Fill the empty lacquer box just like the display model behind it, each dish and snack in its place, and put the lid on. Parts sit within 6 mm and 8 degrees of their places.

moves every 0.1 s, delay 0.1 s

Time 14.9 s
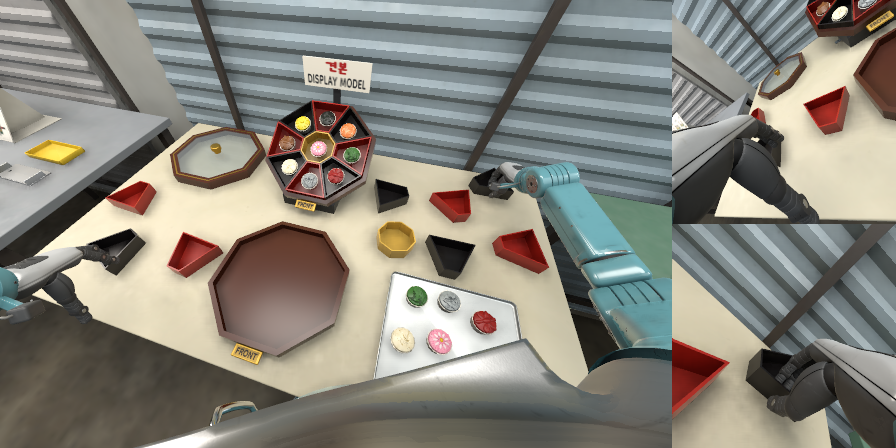C552 R621627374506598521528478593016t515531625i521562626m504562625e609586269 L385608290500600500517500401096t515512623i521394624m504394625e366527205 E487553

Rt500505500i500494500m500495500
Rt500505500i500494500m500494500
Rt500505500i500494500m500494500
Rt500505500m500495500
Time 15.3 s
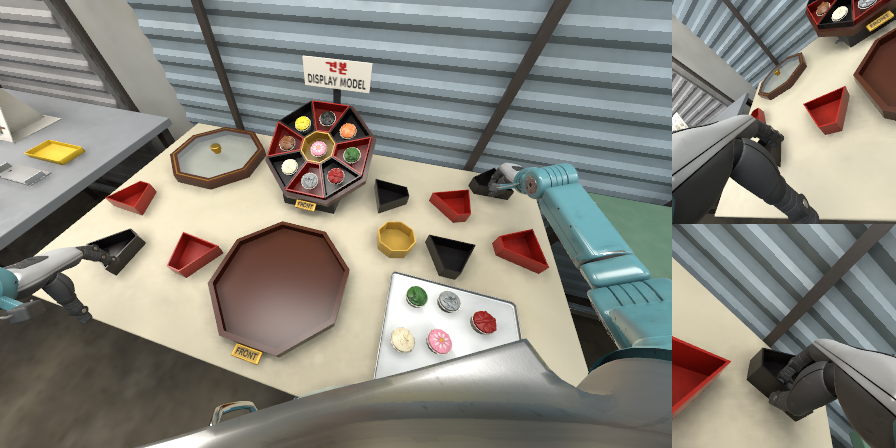C552 R621627374506598521528478593004t516537625i521555626m504555626e609586268 L385608290500600500517500401096t515512623i521394624m504394625e366527205 E487553

Rt500503499i500497499m500499499
Rt500508497i499494497m500498498
R500499500t501513495i499492496m500496497
R500489500t501514494i499491496
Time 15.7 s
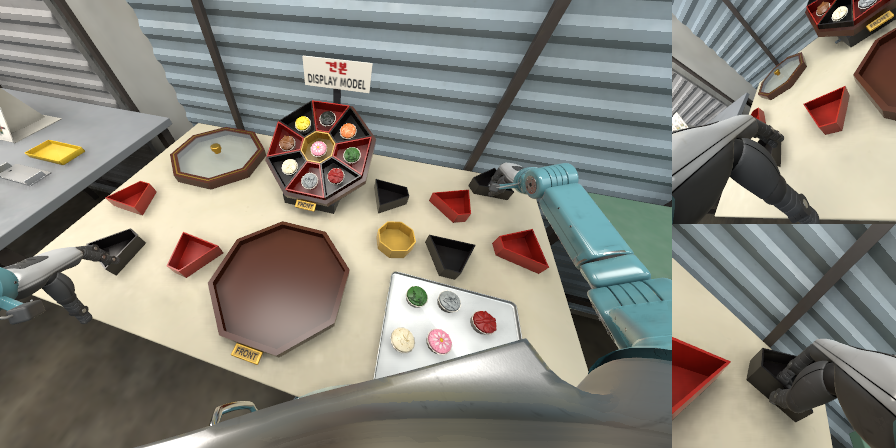C552 R621627374506598521528478593000t515538625i521553626m504553626e609586268 L385609290500600500517500401096t515512623i521394624m504394625e366527205 E487553

R500477500t501513495m500495497
R499469499i499490497m501495498
R495467496500498500500
R484473486500493500500
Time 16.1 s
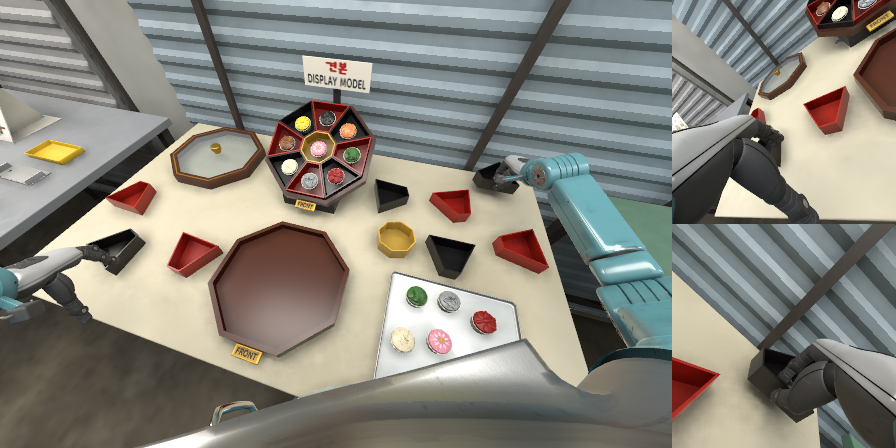C552 R620619374506598521528478593000t515539624i521553626m504553625e611583268 L385608290500600500517500401096t515512623i521394624m504394625e366527205 E487553

R472484474500488500500
R464493467500484500500
R460498465500482500500
R459500464500482501500
